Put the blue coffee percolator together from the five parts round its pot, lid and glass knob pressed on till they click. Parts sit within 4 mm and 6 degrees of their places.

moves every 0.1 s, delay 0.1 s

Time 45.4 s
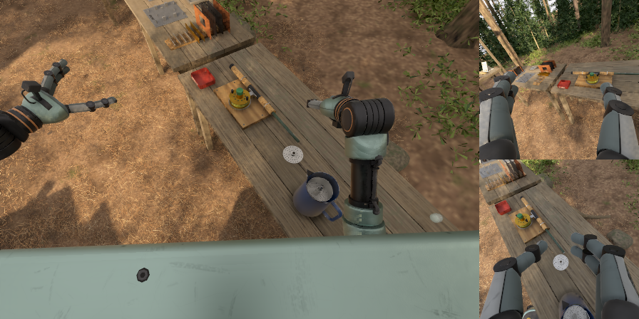C561 R562616363502564577600500498036t500473646i512526646m488526647e570625254 L398600363544518588581535453126t500575645i512426647m488426647e365567235

hold
R502500499
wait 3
R501500499 L501499498
R501504499e501505500 L501503498e500506500
R502511499e501512500 L501510498e500512500
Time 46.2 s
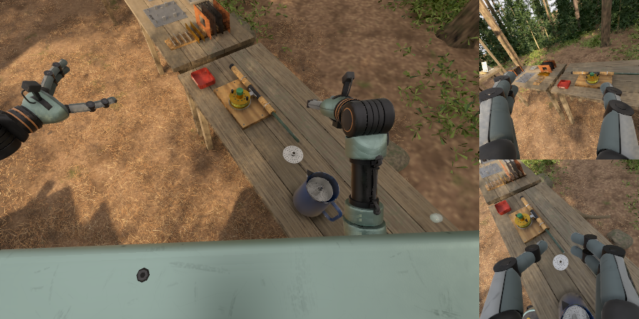C561 R562616363502564577600500498036t500473646i512526646m488526647e570625254 L398600363544518588581535453126t500575645i512426647m488426647e365568235

R502518498e501519500 L501517498e500520500
R501523499e500522498 L501522499e502528499
R501526499e499522497 L501525499e504534498
R501524499e499522498 L501523498e503529499
R501522499e499522499 L501521498e501524500
